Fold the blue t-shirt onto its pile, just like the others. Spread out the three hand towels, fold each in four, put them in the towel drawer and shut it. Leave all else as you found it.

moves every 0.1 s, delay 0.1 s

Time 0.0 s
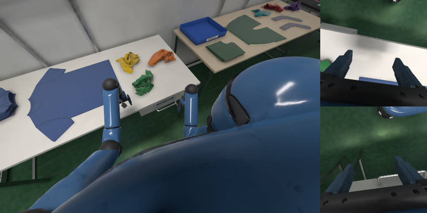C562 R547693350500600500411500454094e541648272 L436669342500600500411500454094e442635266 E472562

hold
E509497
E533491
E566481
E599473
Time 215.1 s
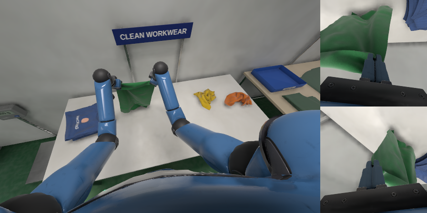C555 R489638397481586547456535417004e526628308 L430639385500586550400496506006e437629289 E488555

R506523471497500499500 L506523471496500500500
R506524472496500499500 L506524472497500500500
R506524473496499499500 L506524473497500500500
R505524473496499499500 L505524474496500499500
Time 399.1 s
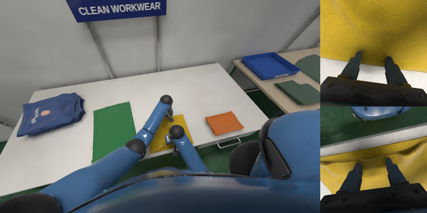C555 R519688309498599510402500480055e560647236 L509688352500600500402500480055e471630282 E488555

R500502501500500500490 L499503501500500500490
R500502502500500500490 L499503502500500500493
R500502502500500500490 L499503502500500500490
R500502502 L499503502
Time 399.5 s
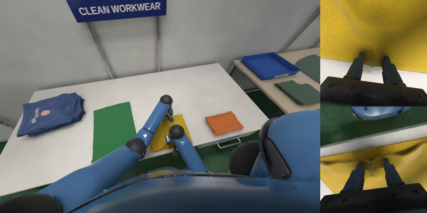C555 R519688309498599511402500480045e560647236 L509688353500600500402500480036e471630283 E488555

R500502502499500500490 L499503502500500500492
R500502502
R500502502500500500490 L499503502500500500492
R500502503500500500490 L499503503
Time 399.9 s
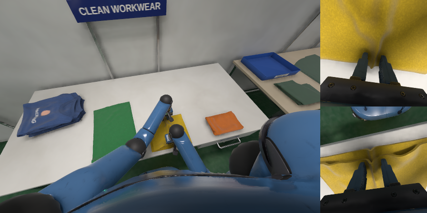C555 R518688310498599510402500480029e559648237 L509688353500600500402500480023e471629283 E488555

R500502502500500500490 L499504502499500501492
R500502502500500500490 L499503502
R500502502500500500490 L499503502500500500492
L499503502500500500492
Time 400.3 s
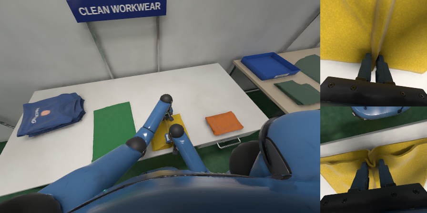C555 R518688311497599510402500480026e559648237 L509688354500600500402500480011e471628284 E488555

R500502501499500499490 L498503502500500500495
R500502502499500500492 L498503503500500500495
R500502502500500500494 L499503502500500500495
R500502501500500500495 L499503502
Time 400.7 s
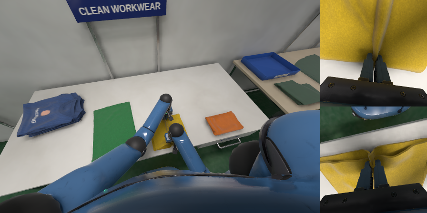C555 R518688311497599510402500480010e558648238 L509688355500600499402500480009e471628285 E488555

R500502501500500500495
hold
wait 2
R500499501497500500500 L499499502501499500500
R499495501496499500500 L499495502501499499500
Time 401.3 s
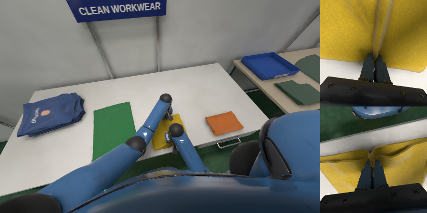C555 R518688311498599511402500480009e558648238 L509688355500600499402500480009e471628285 E488555

R498490503499498500500 L498490503501499498500
R499485504503498499500 L496484504501498497500
R499482503505498499500 L495482503501497496500
R499481504506497498500 L494481503501497496500
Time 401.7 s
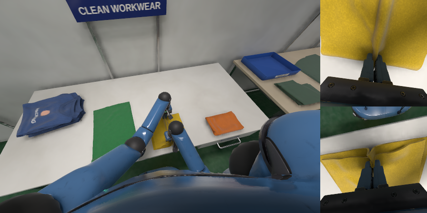C555 R518684312498600510402500478009e557648240 L508684355503600501403503478009e470629283 E488555

R500482506506496497500 L493482505501495496500
R500483509506494497500 L490483507501493496500
R500484513507492496500 L486483508502491495500
R500483515508490495500 L483483508502488494500
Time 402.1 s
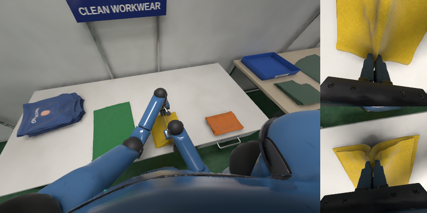C555 R517676315500598519404506472009e557649242 L504676358509600503405509471009e467630284 E488555

R500483516508487493500 L481484508502486494500
R500484518508486492500 L480484508503485495500
R500485520507486492500 L479485508503484495500
R500486521505486491500 L480486508503484495500
